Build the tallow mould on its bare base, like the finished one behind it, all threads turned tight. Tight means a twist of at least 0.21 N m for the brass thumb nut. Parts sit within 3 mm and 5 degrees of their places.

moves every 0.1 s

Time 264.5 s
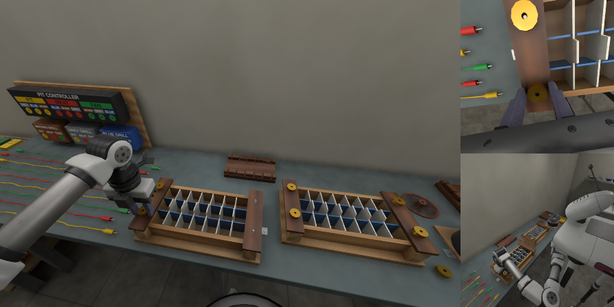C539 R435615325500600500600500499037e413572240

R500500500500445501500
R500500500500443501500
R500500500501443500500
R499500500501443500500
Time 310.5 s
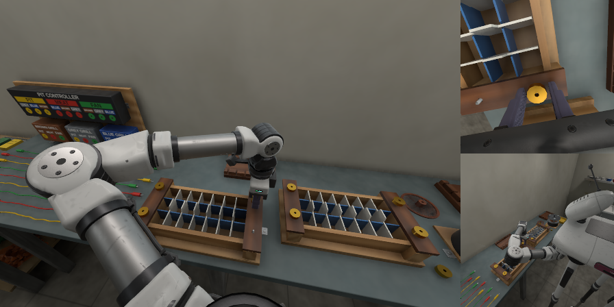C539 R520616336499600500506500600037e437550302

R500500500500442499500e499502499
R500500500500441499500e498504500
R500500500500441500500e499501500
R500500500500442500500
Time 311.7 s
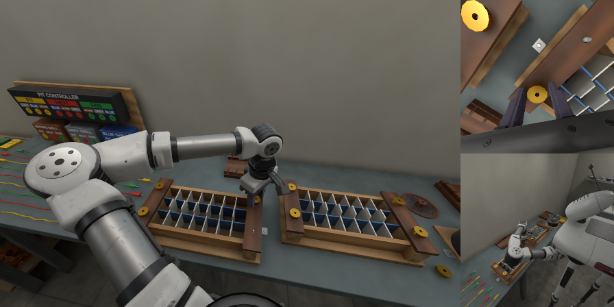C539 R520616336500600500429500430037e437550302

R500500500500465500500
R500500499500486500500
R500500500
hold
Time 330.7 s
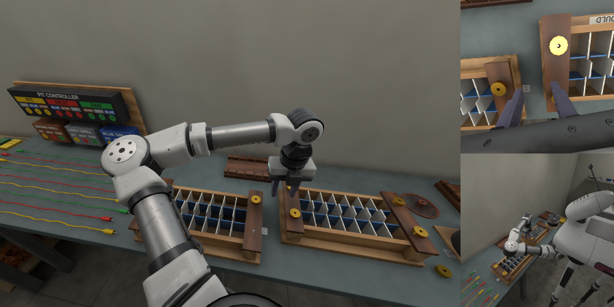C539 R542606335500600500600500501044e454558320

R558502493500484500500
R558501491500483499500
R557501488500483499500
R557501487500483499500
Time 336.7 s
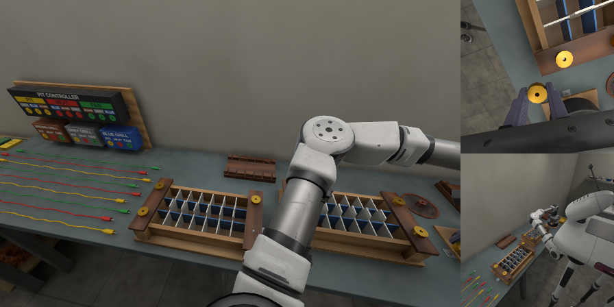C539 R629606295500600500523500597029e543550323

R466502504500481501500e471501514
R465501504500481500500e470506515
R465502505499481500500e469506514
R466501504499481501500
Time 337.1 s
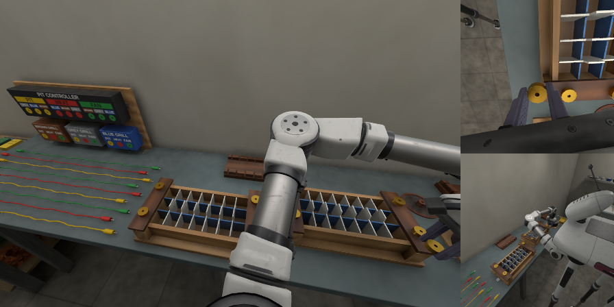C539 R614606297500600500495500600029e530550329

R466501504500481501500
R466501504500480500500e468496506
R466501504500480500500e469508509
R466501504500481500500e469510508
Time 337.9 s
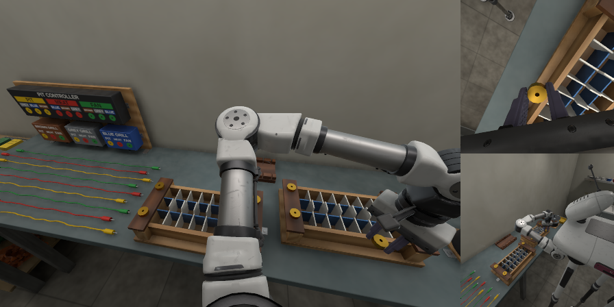C539 R586607300500600500443500582029e502550333

R466501504500481500500
R468500504500482501500
R471501504499483501500
R477501503499487500500
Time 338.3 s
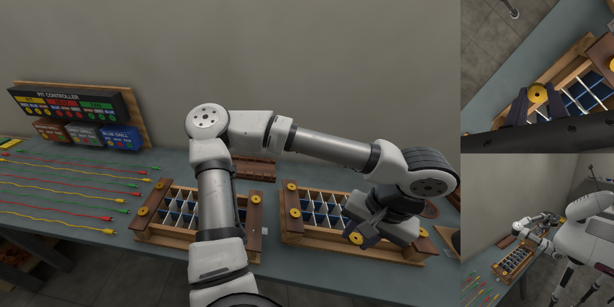C539 R574607302500600500425500566029e488547331

R484500502500491500500
R492500501500495500500
R497500500
hold
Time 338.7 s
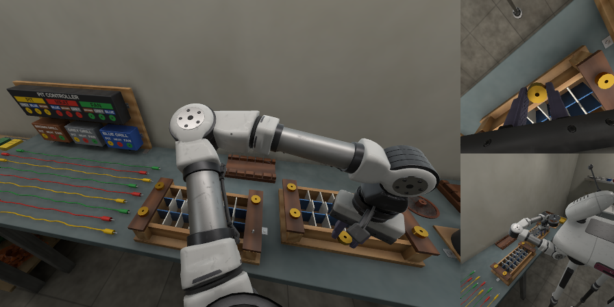C539 R568607302500600500418500557029e482547329

hold
hold
B500504500
B500510500
B499517501
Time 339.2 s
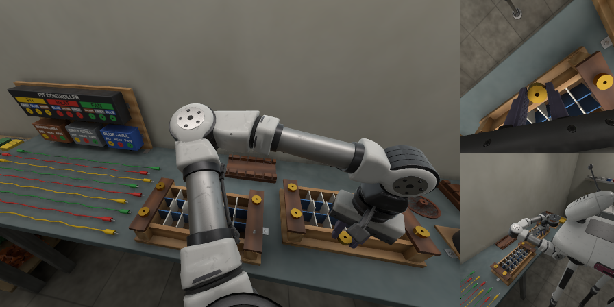C539 R568607302500600500418500557029e482547330

B499523501
B499528502
B499533502
B499538502
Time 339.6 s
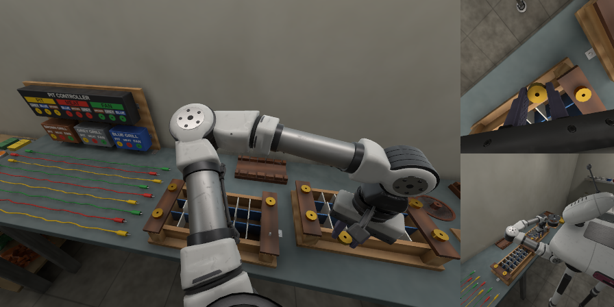C539 R568607302500600500418500557029e482547329

B499541501
B499542502
B499542502
B499541502
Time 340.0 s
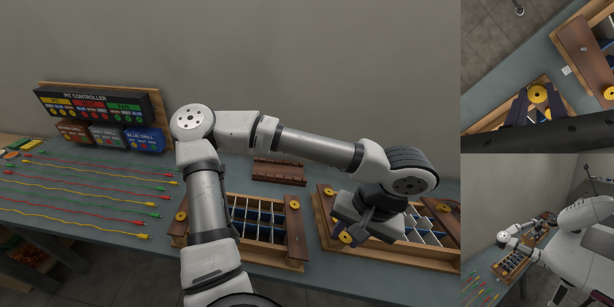C539 R568607302500600500418500557029e482547329

B499539502
B499536502
B499533501
B499528501
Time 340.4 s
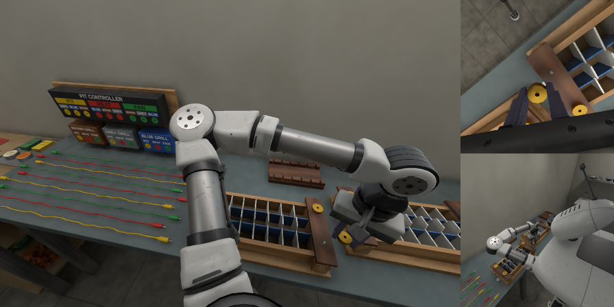C539 R568607302500600500418500557029e483547329

B499521501
B499514501
B500508500
hold
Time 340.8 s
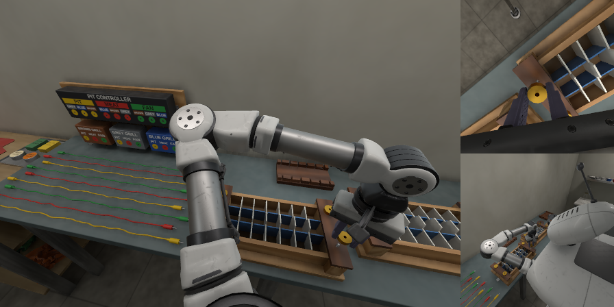C539 R568607302500600500418500557029e482547330

hold
hold
hold
hold
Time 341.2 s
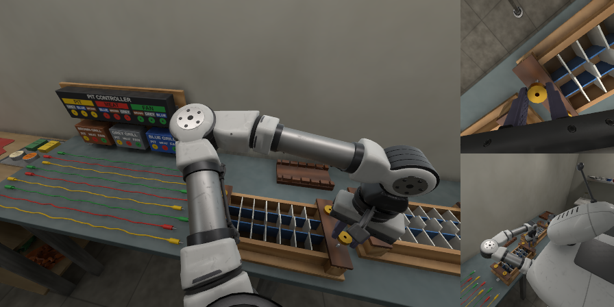C539 R568607302500600500418500557029e482547329

R500508500
R501515500
R501516500
R500512500
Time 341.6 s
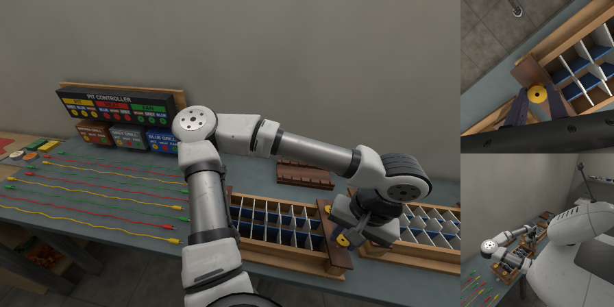C539 R569612302500600500418500557029e483549330

R500508500
R500505500
R500505500
R499505500
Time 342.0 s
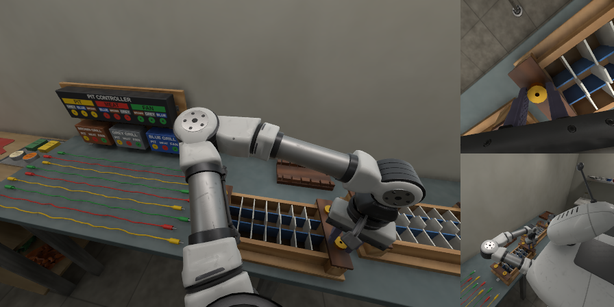C539 R569614302500600500418500557029e483550331

R499503500
hold
hold
R499501500500522500500
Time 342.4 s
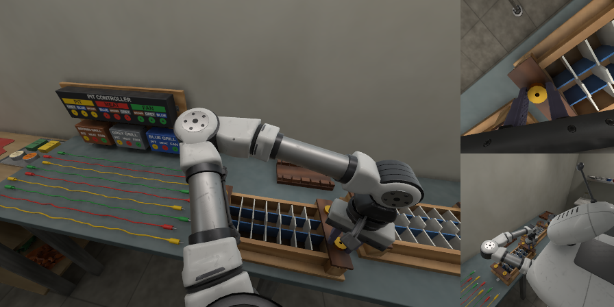C539 R569615302500600500418501557029e483550331

R499501500500544500500
R499501500500555501500
R499501500500556501500
R499501500500556500500
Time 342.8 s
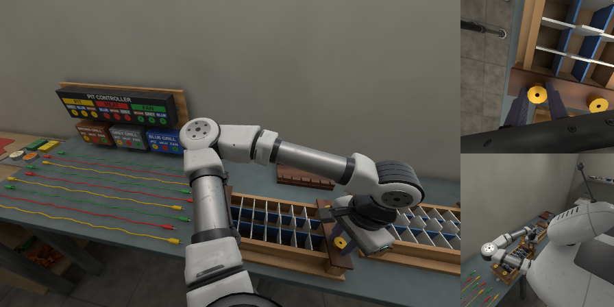C539 R569615303500600500483500598028e484557333

R500501500499556500500e503523506
R500501500499556500500
R500501499500556500500
R500501499500556500500
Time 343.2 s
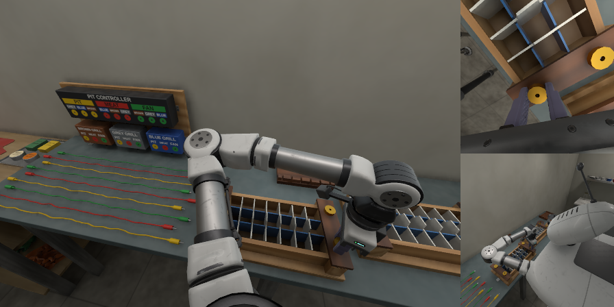C539 R569615303500600500558500582027e485565335

R500501499499556501500
R500501498499556501500
R500501498499556501500e502503501
R500501498499556501500e501498500
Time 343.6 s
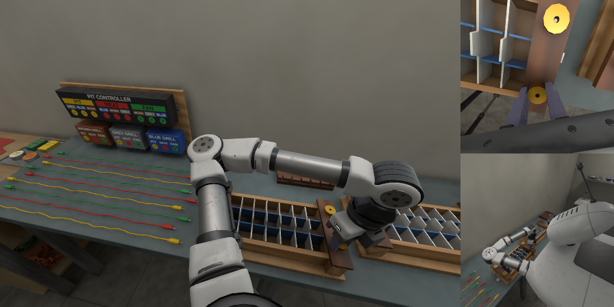C539 R569615303500600500597500526027e486569336

R499501498499556501500
R499501498499556501500e502501500
R499501498500556501500e499496500
R499501498500556501500
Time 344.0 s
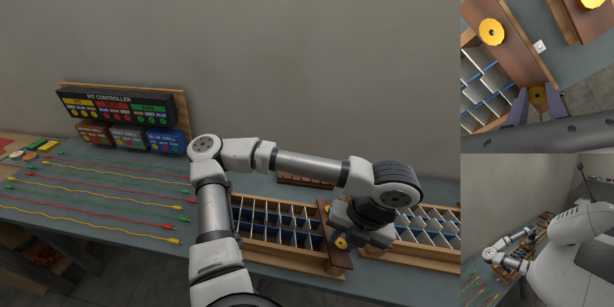C539 R569615303501600500586500450027e486569336

R498501498500556501500e501506501
R498501498500556501500e501496499
R498501498500556501500
R498501499500556501500
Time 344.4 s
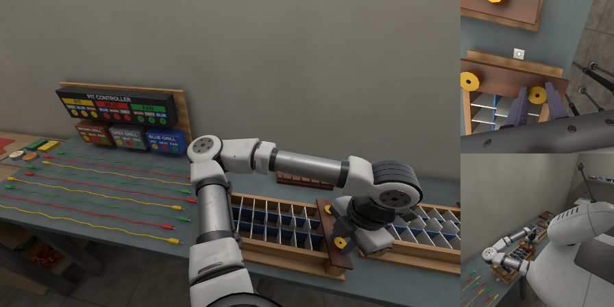C539 R569615303501600500515500401027e486570336

R498501499500553501500
R498501499500534501500
R498501499500514501500
hold
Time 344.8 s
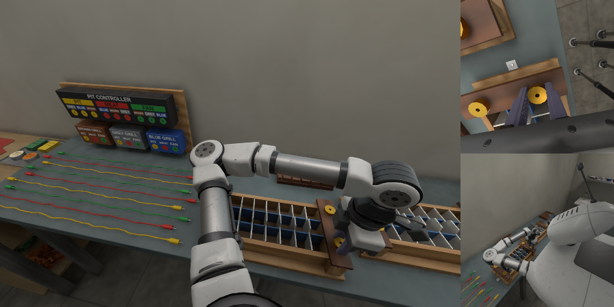C539 R569615303501600500475500403027e487574337

hold
R498501500500500501510
hold
hold
hold
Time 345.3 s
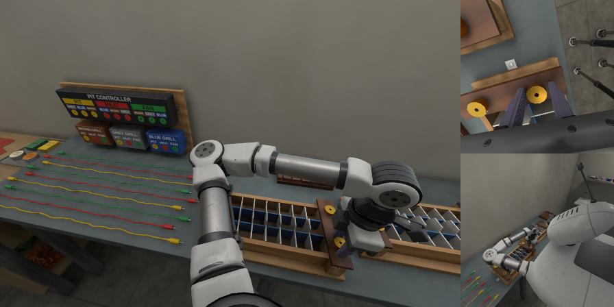C539 R569615302500600500475500403037e487574337

R499500500500496500500
R500500500500477500500
R500499500501456500500
R500499500501444501500
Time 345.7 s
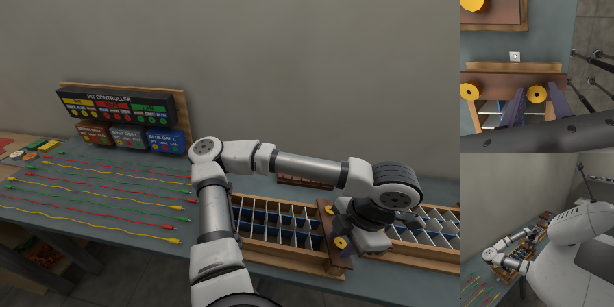C539 R569615302500600501516501401037e487571336

R500500500500442500500
R500500500500442500500
R500500500500442500500
R500500500500441500500
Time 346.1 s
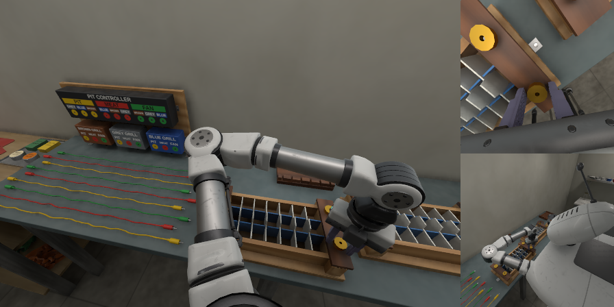C539 R569615302500600500584501446037e486564335

R500500500500441499500
R500500501500442500500
R500500501500442500500
R500500500500442500500
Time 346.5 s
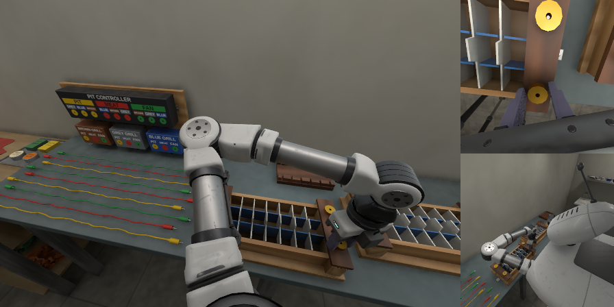C539 R569615303499600500596501526037e484556333

R499500500500442500500
R500499500500442500500e498491497
R500499500500441500500e499495498
R500500500501441500500e500505502
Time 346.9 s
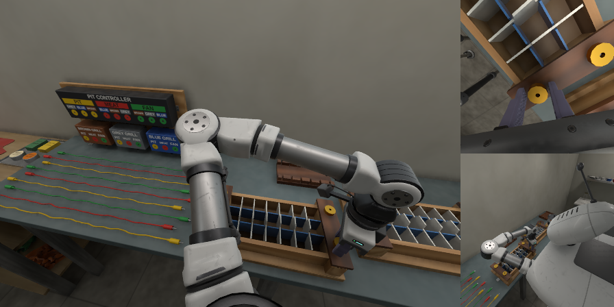C539 R569615303499600499545501589037e484550331

R500500500501442500500
R501500499500442499500e500502500
R500500500500442500500e499501500
R500500500500442500500e499499500
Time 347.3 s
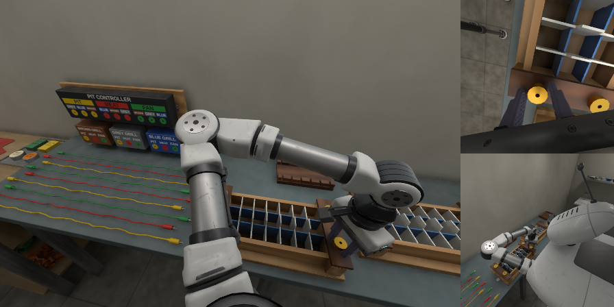C539 R569615302500600499464501593037e484551331

R500500500500442500500e500501500
R500500500501441500500e500497499
R500500500500441500500e500501500
R500500500500442500500e500498499
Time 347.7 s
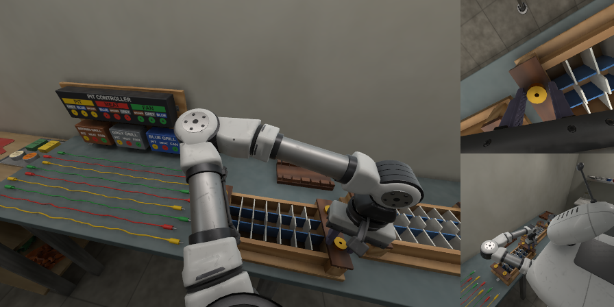C539 R569615302500600499406501535037e483550331

R500500500500442500500e500501500
R500500500500442500500e500500500
R500500500500445500500
R500500500500465500500
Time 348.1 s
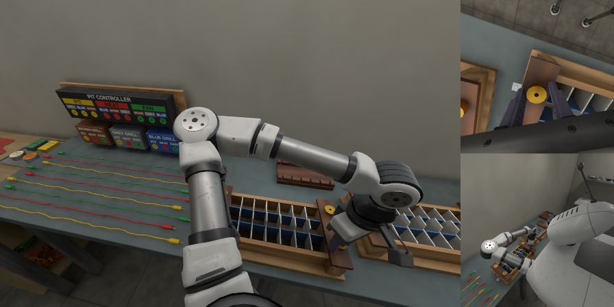C539 R569615302500600500409500459037e483549330

R500500500500486500500
hold
hold
R500500500500500500463
hold
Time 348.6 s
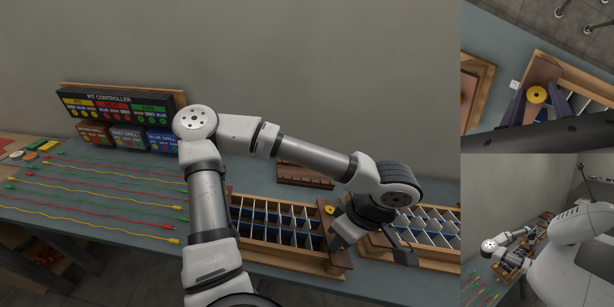C539 R569615302501600500411500454037e483548330

hold
hold
hold
hold
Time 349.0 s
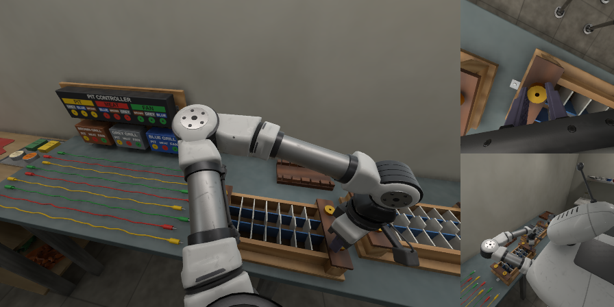C539 R569615302501600500411501454027e483547330

R499500500500504501500
R499500500500524501500e501512505
R499500500500545500500
R499500500500556500500
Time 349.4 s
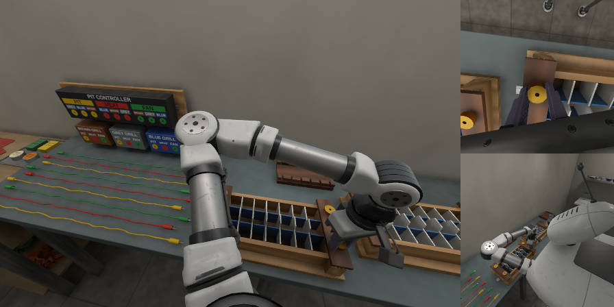C539 R569615302501600500400501494027e483552331

R499500500500558500500
R499500500500559500500
R499500500500559500500e504523506
R499500499500559500500
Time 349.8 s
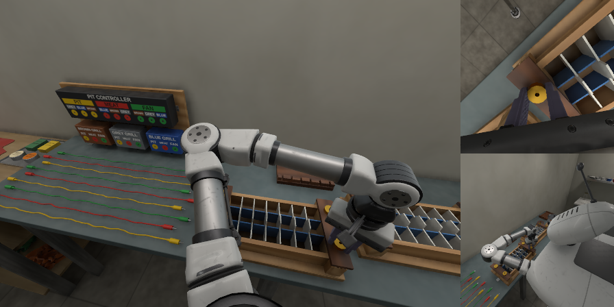C539 R569615303500600499429501570027e484560334

R499500499500559500500
R499500500500558500500
R499500500500558500500
R499500500500559500500e504518503
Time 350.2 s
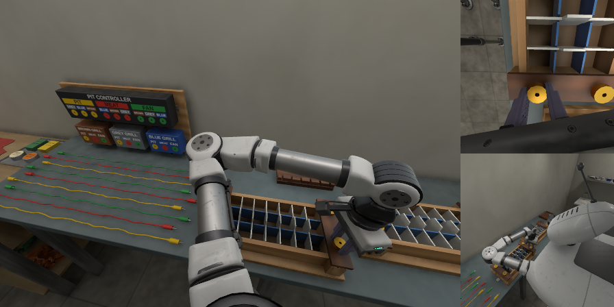C539 R569615303500600500504500600027e486567336

R499500500500559500500e502507501
R499500500500559500500e498499500
R499500500500558500500
R499500500500558500500e500502500
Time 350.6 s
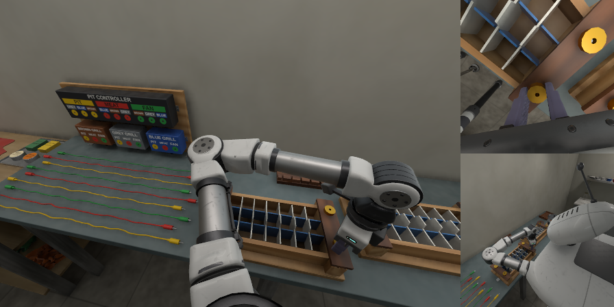C539 R569615303500600500577500564027e486570336

R499500500500558500500e500497499
R499500500500558500500
R499500500500558500500e498500500
R499500500500559500500e499495499
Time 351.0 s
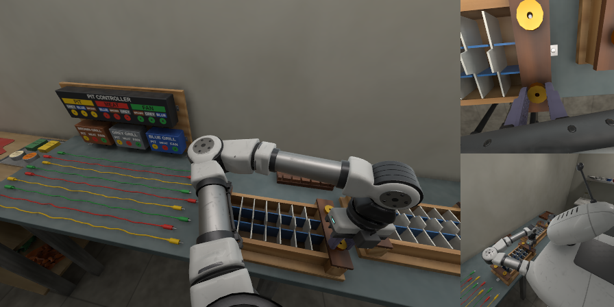C539 R569615302500600500599500486027e486570336

R499500500500559500500
R499500500500558500500e500498499
R499500500500558501500e500494499
R499500500500558501500
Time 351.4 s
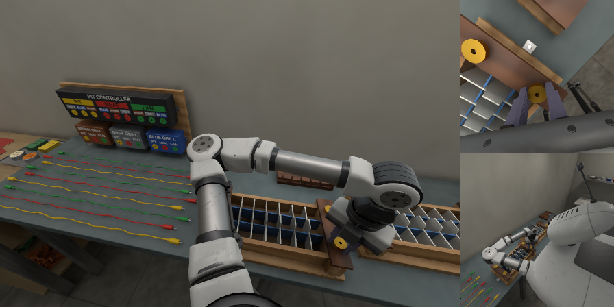C539 R569615303500600500556500417027e486569336

R499500500500559500500
R499500500500559500500
R499500500500555501500
R499500500500535501500
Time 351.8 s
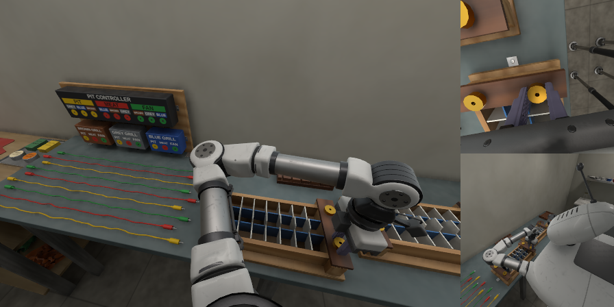C539 R569615303500600500480500402027e487574337

hold
R499500500500502500500
hold
hold
R499500500500500501510
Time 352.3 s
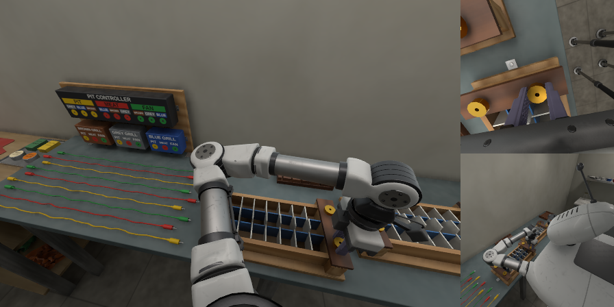C539 R569615303501600500475500403027e487575337

hold
hold
R499500500500499500500
hold
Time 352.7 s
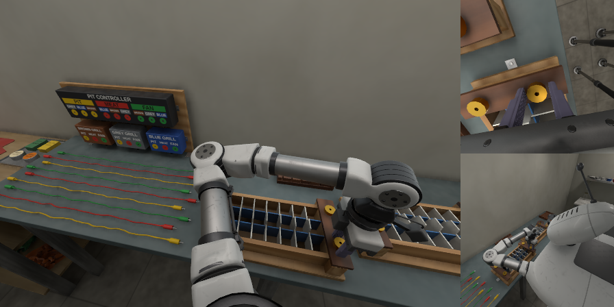C539 R569615303500600500475500403037e487575337

hold
R501500500500496500500
R500500500500477500500
R500500500500456500500
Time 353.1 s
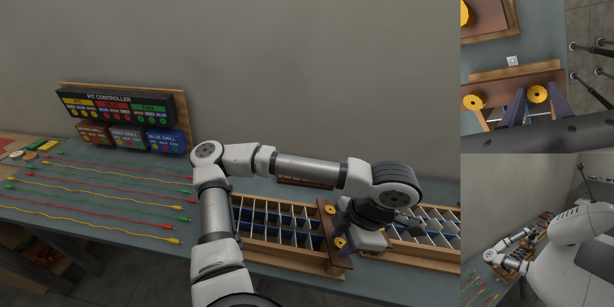C539 R569615303500600500497500400037e487574337

R500500500500444500500
R500499500500441500500
R500499500500441500500
R500500500500442500500
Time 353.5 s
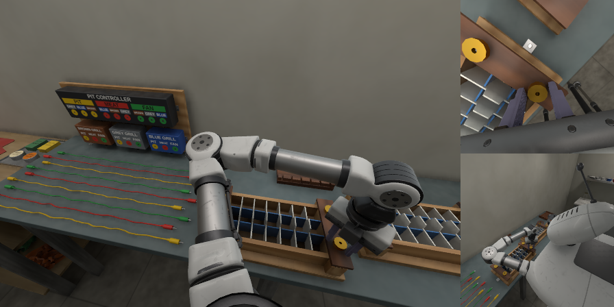C539 R569615303500600500564500423037e486567336

R500500500500442500500
R500500500500442500500
R500500500500442500500
R500500500500441500500
